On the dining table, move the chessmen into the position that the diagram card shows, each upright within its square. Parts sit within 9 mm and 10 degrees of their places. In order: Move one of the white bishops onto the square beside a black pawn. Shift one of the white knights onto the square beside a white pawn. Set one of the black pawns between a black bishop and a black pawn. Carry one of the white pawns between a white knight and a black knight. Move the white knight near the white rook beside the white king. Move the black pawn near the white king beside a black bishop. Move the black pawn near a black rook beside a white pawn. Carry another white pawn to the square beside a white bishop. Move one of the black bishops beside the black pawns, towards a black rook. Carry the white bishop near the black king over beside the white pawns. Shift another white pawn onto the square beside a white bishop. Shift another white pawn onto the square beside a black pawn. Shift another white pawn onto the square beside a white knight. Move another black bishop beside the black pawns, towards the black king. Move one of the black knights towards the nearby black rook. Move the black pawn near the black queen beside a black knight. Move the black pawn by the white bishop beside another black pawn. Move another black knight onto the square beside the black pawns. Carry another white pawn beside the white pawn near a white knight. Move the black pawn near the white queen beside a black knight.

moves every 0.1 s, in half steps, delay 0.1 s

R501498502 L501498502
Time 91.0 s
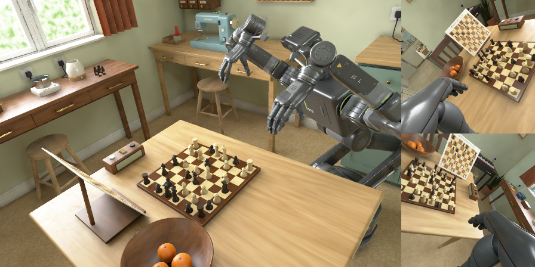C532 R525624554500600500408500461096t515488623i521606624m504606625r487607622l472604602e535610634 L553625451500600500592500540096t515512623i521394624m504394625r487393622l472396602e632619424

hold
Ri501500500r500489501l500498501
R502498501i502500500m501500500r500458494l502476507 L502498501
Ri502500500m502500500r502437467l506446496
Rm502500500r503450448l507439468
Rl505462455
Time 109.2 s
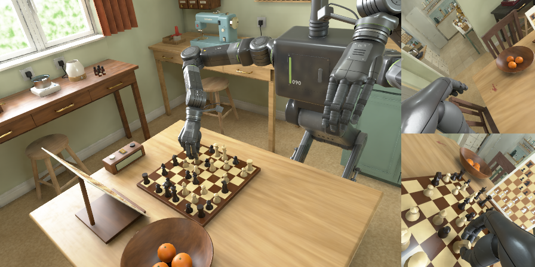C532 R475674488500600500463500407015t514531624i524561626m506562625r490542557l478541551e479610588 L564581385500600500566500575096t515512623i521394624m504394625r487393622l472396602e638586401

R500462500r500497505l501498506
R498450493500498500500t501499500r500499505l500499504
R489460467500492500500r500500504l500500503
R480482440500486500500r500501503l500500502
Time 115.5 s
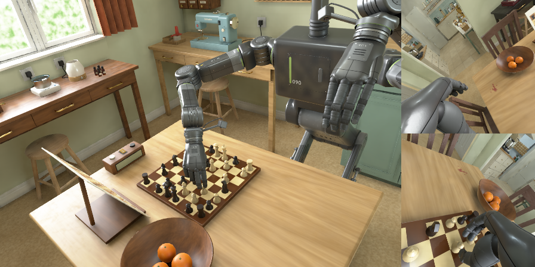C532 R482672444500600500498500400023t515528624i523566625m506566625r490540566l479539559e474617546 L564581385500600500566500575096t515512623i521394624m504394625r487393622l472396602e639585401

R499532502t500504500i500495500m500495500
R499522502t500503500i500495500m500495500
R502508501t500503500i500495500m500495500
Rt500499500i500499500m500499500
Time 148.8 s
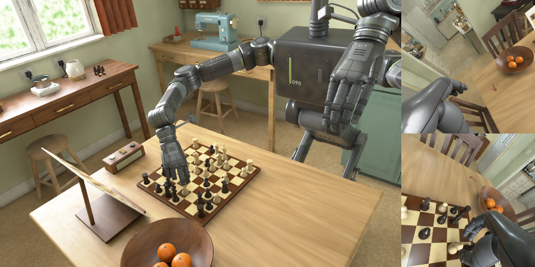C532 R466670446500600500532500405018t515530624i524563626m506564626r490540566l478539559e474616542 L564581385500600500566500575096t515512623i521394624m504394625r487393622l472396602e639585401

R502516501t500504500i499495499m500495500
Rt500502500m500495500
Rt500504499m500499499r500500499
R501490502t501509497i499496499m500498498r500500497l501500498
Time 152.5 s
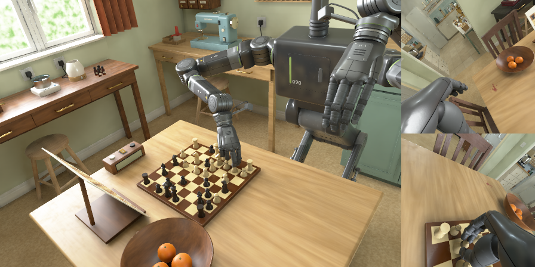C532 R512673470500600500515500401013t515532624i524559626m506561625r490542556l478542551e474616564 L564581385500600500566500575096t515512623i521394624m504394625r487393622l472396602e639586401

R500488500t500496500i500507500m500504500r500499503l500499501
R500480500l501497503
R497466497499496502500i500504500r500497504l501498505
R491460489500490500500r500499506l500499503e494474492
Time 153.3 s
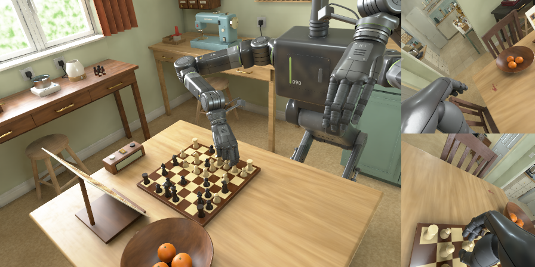C532 R508668464500600501531501405023t515528624i524566626m506566625r490540564l478539557e473612560 L564581385500600500566500575096t515512623i521394624m504394625r487393622l472396602e638586401

R475520465498472499500
R481514473498478501500l500500502
R489506486498488501500
Rl500500501
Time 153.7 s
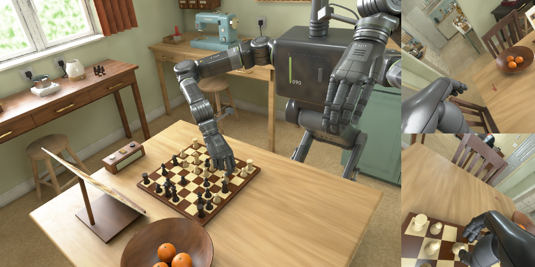C532 R503671457500600500547500412023t515528624i524566626m506566625r490540566l479539559e473614553 L564581385500600500566500575096t515512623i521394624m504394625r487393622l472396602e639585401

hold
hold
hold
R501518502t500505500i500494500m500495500
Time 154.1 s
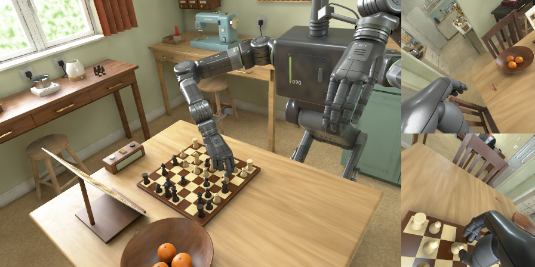C532 R503671457500600500548500412023t515528624i524566626m506566625r490540566l479539560e473614553 L564581385500600500566500575096t515512623i521394624m504394625r487393622l472396602e639585401

R501536502
R501534502502500501500t500505500i500494500m500495500
R500516500t500504500i500495500m500495500
R500502500t500504500m500495500
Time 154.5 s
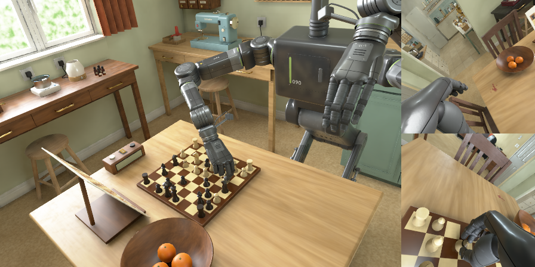C532 R503677457500600500548500412012t515532625i524559626m506560625r490540566l479539560e474617552 L564581385500600500566500575096t515512623i521394624m504394625r487393622l472396602e639585401

Rt500502499i500498499m500500499
R501492502t501507497i499497498m500499498r500501498l500500499
R501482502t501511496i499495498m500497498r500500497l501500497
R499470502r500500497
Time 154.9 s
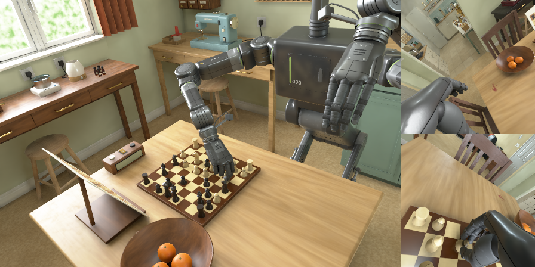C532 R503676457500600500548500412010t515534624i524559625m506559625r490540565l479539558e473616552 L564581385500600500566500575096t515512623i521394624m504394625r487393622l472396602e639585401

R499464502i499494498m500496498r500500497l501501497
R501474502m500495498r500500497l501501497
R502488501r500500497
Rr500500497l500500498
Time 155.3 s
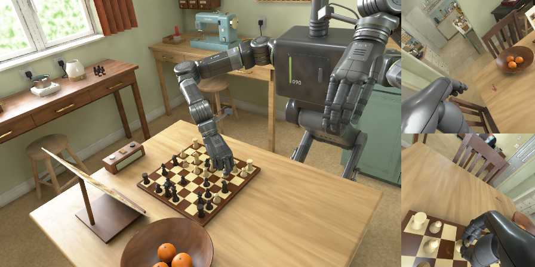C532 R503671457500600500548500412009t515534624i524558625m506559625r490540561l479540555e473615552 L564581385500600500566500575096t515512623i521394624m504394625r487393622l472396602e639585401

hold
Rr500501497l500500498
R505502510
R515508525e499496518
R518518532r499501499l500501499
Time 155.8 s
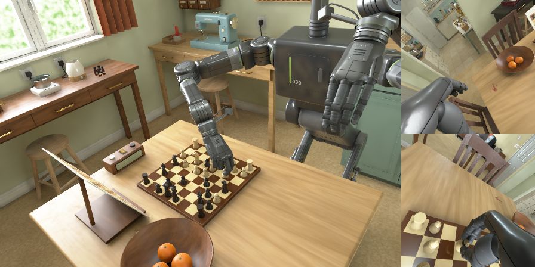C532 R503672458500600500548500412009t515534624i524558625m506559625r490541557l479540552e473614554 L564581385500600500566500575096t515512623i521394624m504394625r487393622l472396602e639585401

R513524525
R508526515
R505518506t502510497r500501499l500501499
R501508502
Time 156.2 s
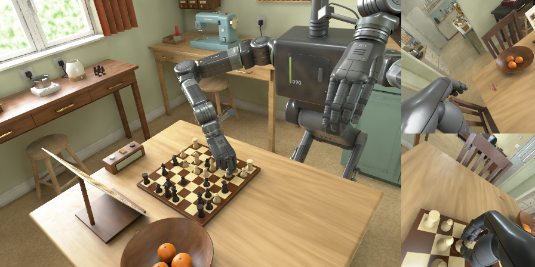C532 R506677462500600500548500412009t515534624i524558625m506559625r490542557l478541552e473616556 L564581385500600500566500575096t515512623i521394624m504394625r487393622l472396602e639585401

hold
hold
hold
Rt501505499i499497499m500498499
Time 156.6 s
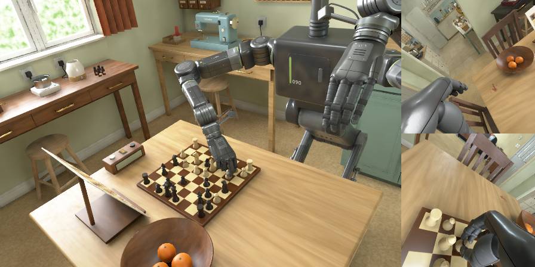C532 R506677462500600500548500412009t515534624i524558625m506559625r490542556l478542551e473616556 L564581385500600500566500575096t515512623i521394624m504394625r487393622l472396602e639585401

Rt499500500i500499500m500499500
Rt500499500i500501500m500501500
Rt500499500i500502500m500502500
R501496502t500498500i500503500m500503500
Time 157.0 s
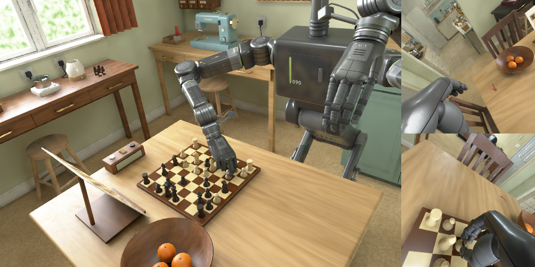C532 R506677462500600500548500412012t515532624i524559625m506560625r490542556l478542551e473616556 L564581385500600500566500575096t515512623i521394624m504394625r487393622l472396602e639585401

R502494501t500498500i500503500m500503500
R500486500t500497500i500503500m500504500
R498476501i500504500r500500503l500498504
R488456507498504499500t500498500r500499504l500499503
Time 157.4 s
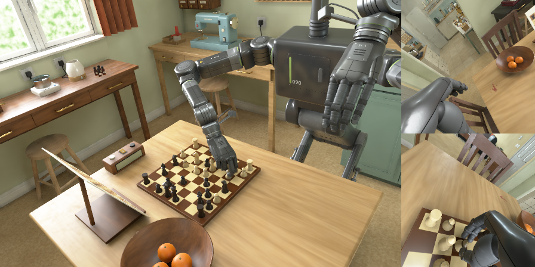C532 R506677462500600500548500412017t515530624i524562625m506563625r490542556l478542551e473616556 L564581385500600500566500575096t515512623i521394624m504394625r487393622l472396602e639585401

R473444513498508499500m500501500r500498507l501498506
R441452522500520500500i499501500
R413472533500528500500t500499500r500500504l500500503
R396494540500534500500r500500502l500500502e504484557
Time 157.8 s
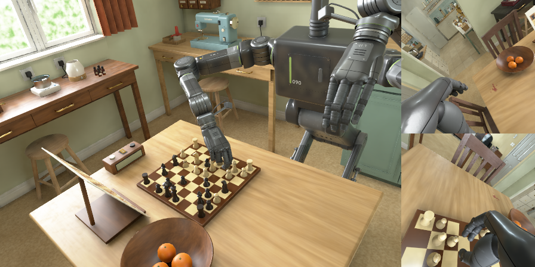C532 R499668464500600500542500409021t515529624i524565625m506565625r490540563l479539557e473612561 L564581385500600500566500575096t515512623i521394624m504394625r487393622l472396602e639585401

R396510540500534500500r500500502l500500502e506488552
R415522533500530500500
R441526524500522500500r500500501
R469520514
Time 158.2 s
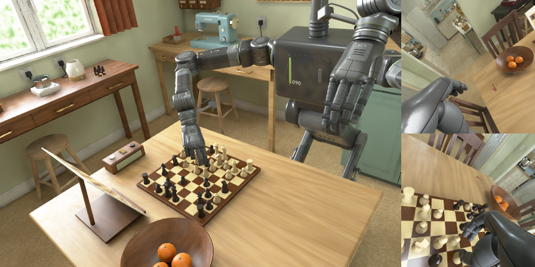C532 R479669471500600499520499402022t515528624i523565625m506565625r490540565l478539559e474610572 L564581385500600500566500575096t515512623i521394624m504394625r487393622l472396602e638586401

hold
hold
hold
hold
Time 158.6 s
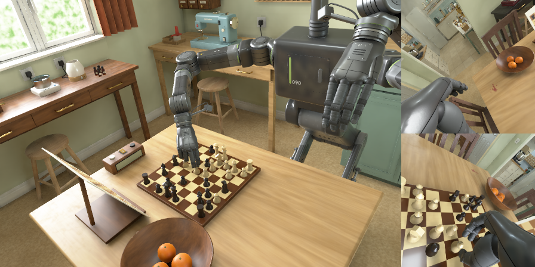C532 R475672473500600500515500401022t515528624i523565625m506565625r490540566l478539559e474610573 L564581385500600500566500575096t515512623i521394624m504394625r487393622l472396602e638586401

R502518501t500505500i500495500m500496500
R502534501t500509500
R504534501t500504501i500495500m500496501
R502516501t500503500i500495500m500496500
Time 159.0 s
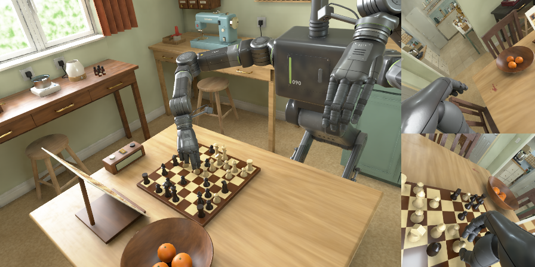C532 R475676473500600500516500401013t515533624i523561626m506562625r490540566l478539559e474612572 L564581385500600500566500575096t515512623i521394624m504394625r487393622l472396602e638586401

Ri500499499m500500499
Rt501507498i500498499m500499499r500500499l501500499
R502490501t502511496i499497498m500497498r500500497l501500497
R502482501i499495498m500495498
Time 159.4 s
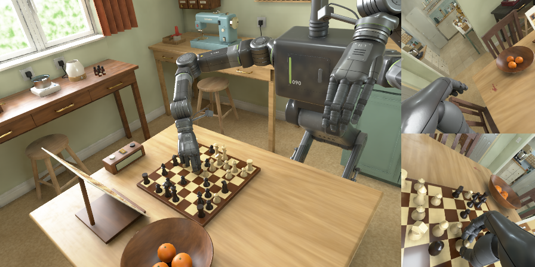C532 R475677473500600500516500401011t515535624i524560625m506562625r490540565l479539559e474613572 L564581385500600500566500575096t515512623i521394624m504394625r487393622l472396602e638586401

R502470501t501509497i499494498m499494498r500500497l501500497
R502464501r500500497l501500498
R502472501l500500498
Rm500496499r500500497l500500498
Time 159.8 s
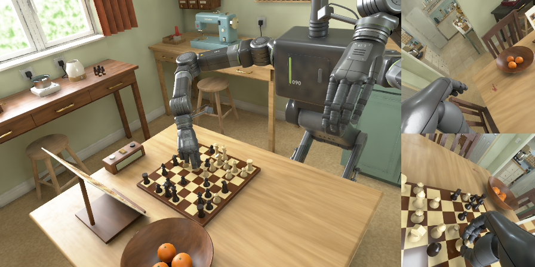C532 R475672473500600500516500401009t515536624i524560625m506560624r490540561l479539555e474611573 L564581385500600500566500575096t515512623i521394624m504394625r487393622l472396602e638586401

hold
Rr500501497l500501498
hold
R497500497500498500500
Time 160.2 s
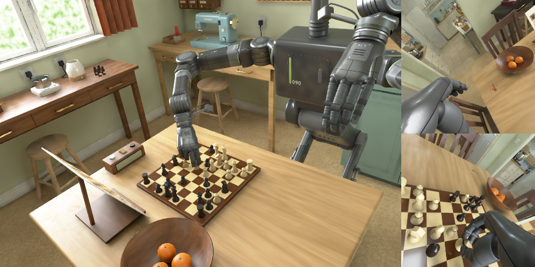C532 R475671473500600500516500401009t515535624i524560625m506560625r490541558l479540553e474611573 L564581385500600500566500575096t515512623i521394624m504394625r487393622l472396602e638586401

R489502488502492501500r499501499l500501499
R483504480502484501500
R477508472499478502500
R480514475498478501500r500501499l500501499
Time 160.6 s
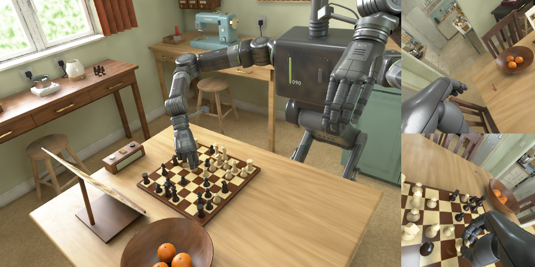C532 R472673469500600500525500403009t515535624i524560625m506560625r490542557l478541552e473612568 L564581385500600500566500575096t515512623i521394624m504394625r487393622l472396602e638586401

R486522485500486500500
R493520494500494500500e499506483
R500516500e500502492
R502506501
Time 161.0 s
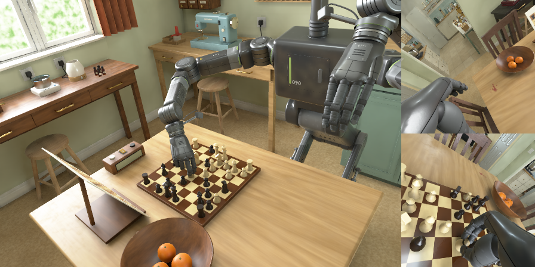C532 R470677467500600500532500405009t515535624i524560625m506560625r490542556l478542551e473614564 L564581385500600500566500575096t515512623i521394624m504394625r487393622l472396602e639586401

hold
hold
hold
Rt500507498i499496499m500497498
Rt500502500i500499500m500499500
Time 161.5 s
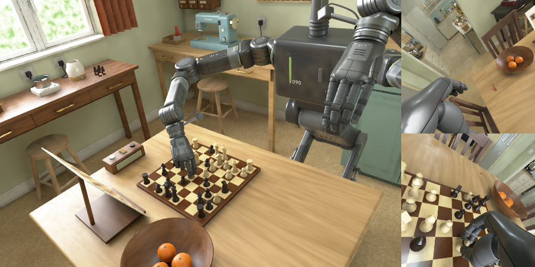C532 R470677467500600500531500405009t515535624i524559625m506560625r490542556l478542551e473614564 L564581385500600500566500575096t515512623i521394624m504394625r487393622l472396602e639585401

Rt500499500i500501500m500501500
R501496502t500499500i500501500m500501500
Rt500498500i500502500m500502500
R500494500t500498500i500503500m500503500
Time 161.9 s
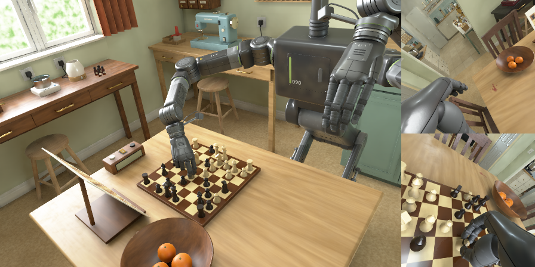C532 R470677467500600500531500405012t514534624i524561625m506561625r490542556l478542551e473614564 L564581385500600500566500575096t515512623i521394624m504394625r487393622l472396602e639585401

R500488500t500497500i500504500m500504500
R501480502t501497500i500503500r500499502l500499502
R499468512t501497500r500499504
R494460527i500501500r500497505l501498505
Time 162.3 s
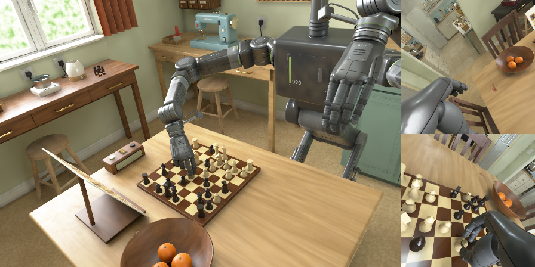C532 R470675467500600500532500405020t515530624i524565625m506565625r490542557l478541552e473613565 L564581385500600500566500575096t515512623i521394624m504394625r487393622l472396602e639585401

R485470552t500498500r500499506l501499503
R478488573l501498504
R478504575r500501503l501498503
R482506561500498500500r500500502
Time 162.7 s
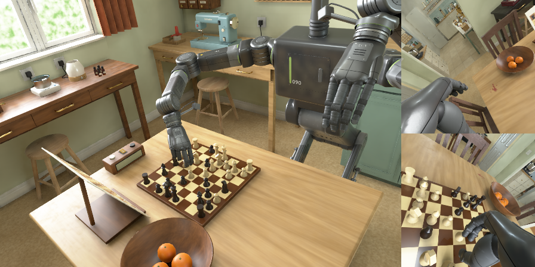C532 R466671478500600500531500405022t515528624i524565625m506565625r490540564l479539557e475611576 L564581385500600500566500575096t515512623i521394624m504394625r487393622l472396602e639585401

R490504535r500500502l500500502
hold
hold
hold
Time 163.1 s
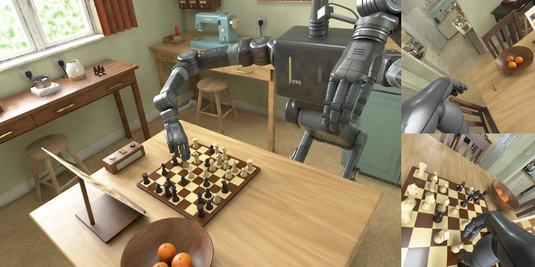C532 R464672484500600500532500405022t515528624i524565625m506565625r490540566l479539559e476611579 L564581385500600500566500575096t515512623i521394624m504394625r487393622l472396602e639585401

hold
R502516501t500505500i500496500m501496500
R502534501t500509500
R501532502t500504500i500496500m500496500
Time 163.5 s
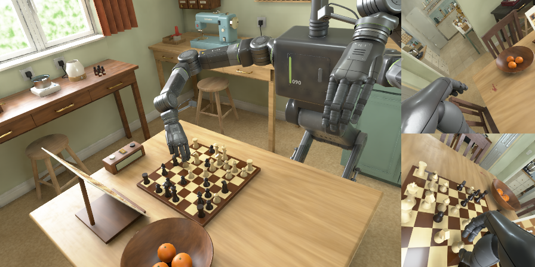C532 R464675484500600500532500405015t515532624i524563625m507562625r490540566l479539559e476612579 L564581385500600500566500575096t515512623i521394624m504394625r487393622l472396602e639585401

R502516501t500503500i500496500m500496500
Rt500498500i499500500m500496500
Rt500500499i499500500m500501500
R502490501t501505498i499499499m500500499r500500499
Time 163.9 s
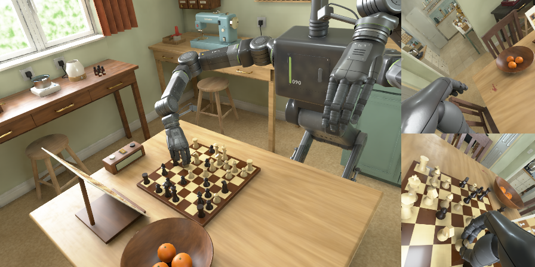C532 R464677484500600500532500405013t515533624i524561625m507559625r490540566l479539559e476613578 L564581385500600500566500575096t515512623i521394624m504394625r487393622l472396602e639585401

R502480501t501511497i500495499m500498499r500500497l501501498e498488501
R502468501t501509498m500496499
R502464501t500505499i499496499m500497499r500500497l501501497
R502474501r500500497
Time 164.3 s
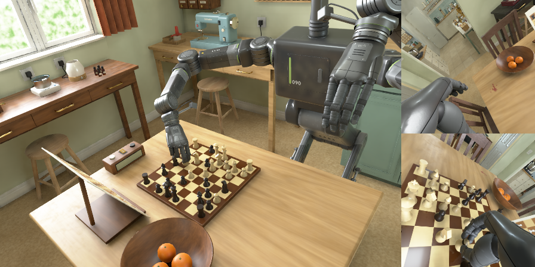C532 R464673484500600500532500405010t515535624i524560625m507560625r490540563l479540557e476610579 L564581385500600500566500575096t515512623i521394624m504394625r487393622l472396602e638586401

Rl500500498
Rr500500497l500500498
hold
Ri500497499r500501497l500501498
R509502497
R523508486
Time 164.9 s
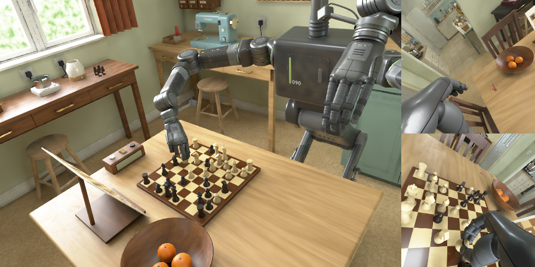C532 R464671484500600500532500405010t515535624i524560625m507560625r490541559l479540553e476610579 L564581385500600500566500575096t515512623i521394624m504394625r487393622l472396602e638586401

R528518481r500501498l500501498
R524524484
R512524493
R505514497
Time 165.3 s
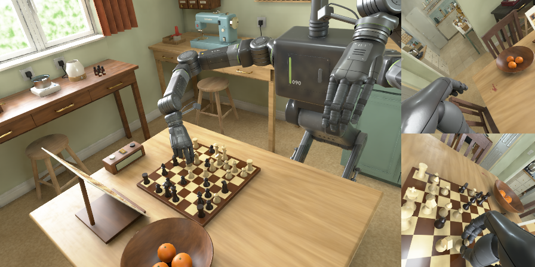C532 R468675481500600500532500405010t515535624i524560625m507560625r490542557l478541552e475612577 L564581385500600500566500575096t515512623i521394624m504394625r487393622l472396602e638586401

R502506501
hold
hold
R500498500
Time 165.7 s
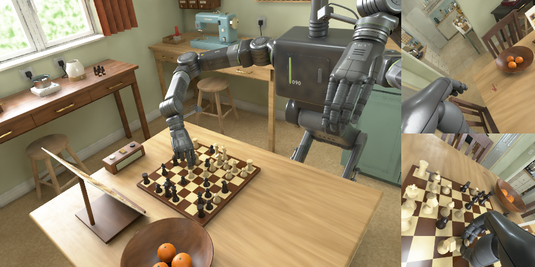C532 R469677481500600500532500405010t515535624i524560625m507560625r490542556l478542551e475613577 L564581385500600500566500575096t515512623i521394624m504394625r487393622l472396602e638586401

hold
Rt500504499i499498499m500498499r500501500
Rt500501500i500499500m500499500
R501496502t500499500i500501500m500501500r500499500
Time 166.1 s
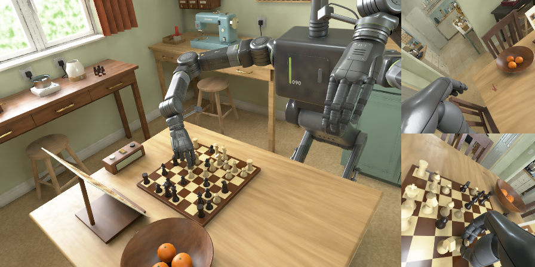C532 R469677481500600500532500405010t515535624i524561625m507560625r490542556l478542551e475613577 L564581385500600500566500575096t515512623i521394624m504394625r487393622l472396602e638586401

Rt500499500i500501500m500502500r500499500
Rt500498500i500502500m500502500
Rt500498500i500503500m500503500
R502494501t500497500i500503500m500503500
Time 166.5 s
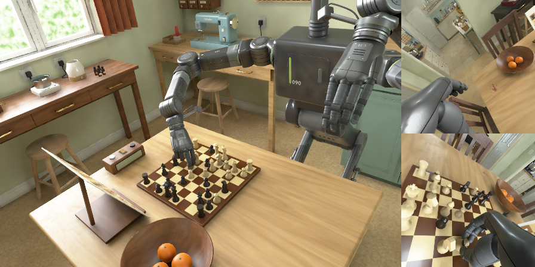C532 R469677481500600500532500405015t515532624i524562625m507562625r491541556l478542551e475613577 L564581385500600500566500575096t515512623i521394624m504394625r487393622l472396602e638586401

R502488501t500497500m500503500r500499502l500499503
R500480500t500497500i500502500r500499506
R494466498l501497504
R482454497l501499504
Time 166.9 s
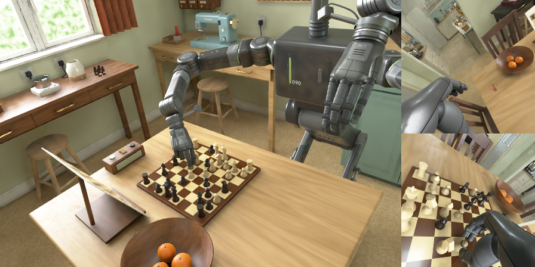C532 R469675481500600500532500405021t515529624i524565625m507565625r491540560l478540554e475612577 L564581385500600500566500575096t515512623i521394624m504394625r487393622l472396602e638586401

R457456491r500500502l500499504
R434468484m500501500r500500502e491492466
R420482480l500500502
R418492480t500499500r499500502
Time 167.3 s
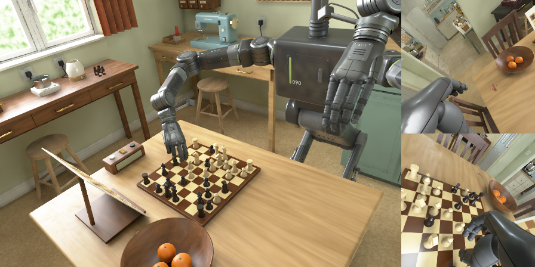C532 R460668479500600500532500405022t515529624i524566625m507565625r491540563l478539558e474610574 L564581385500600500566500575096t515512623i521394624m504394625r487393622l472396602e638586401

R428498483500500500500r499500502
R443498487r500500502
R469496493
hold
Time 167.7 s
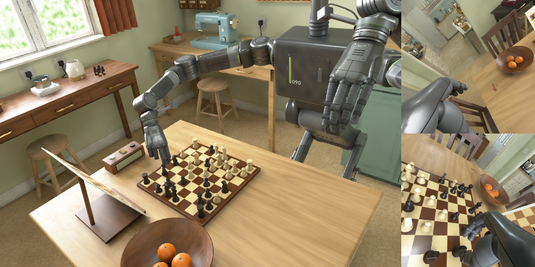C532 R445667475501600500532500405023t515528624i524566625m507566625r490540566l478539559e473612564 L564581385500600500566500575096t515512623i521394624m504394625r487393622l472396602e639586401

R500496500
hold
hold
R502522501t500504500i500495500m500495500
